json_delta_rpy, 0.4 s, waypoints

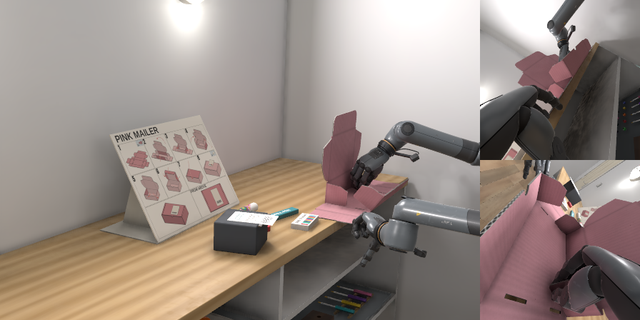R 602 -188 871, 37 -4 -93, 33 94 8, 0, tips 16 40 123, 24 55 124, 6 52 125, -13 51 121. L 464 186 820, 62 -29 -73, -37 71 -60, 76, tips 18 24 117, 28 -96 125, 6 -40 65, -12 -39 92. Base. Camera -73 1748 1406, 50 -84 -22, -86 -52 2

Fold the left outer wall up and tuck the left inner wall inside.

{"right": {"position": {"x": 0.1, "y": -1.1, "z": -11.2}, "rotation": {"roll": -0.1, "pitch": 0.8, "yaw": 0.1}, "thumb": {"thumb_x": 3.1, "thumb_y": 18.2, "thumb_z": -6.9}, "index": {"index_x": -1.2, "index_y": -8.9, "index_z": -3.3}, "middle": {"middle_x": 0.0, "middle_y": -6.7, "middle_z": -3.2}, "ring": {"ring_x": -0.2, "ring_y": -1.0, "ring_z": -0.4}}, "left": {"position": {"x": 40.3, "y": -11.2, "z": -22.7}, "rotation": {"roll": 0.0, "pitch": 0.2, "yaw": -0.6}, "thumb": {"thumb_x": -0.2, "thumb_y": -0.2, "thumb_z": 0.2}, "index": {"index_x": 0.2, "index_y": 0.2, "index_z": 0.0}, "middle": {"middle_x": 0.0, "middle_y": 0.7, "middle_z": 0.5}, "ring": {"ring_x": 0.0, "ring_y": 0.0, "ring_z": 2.6}}}
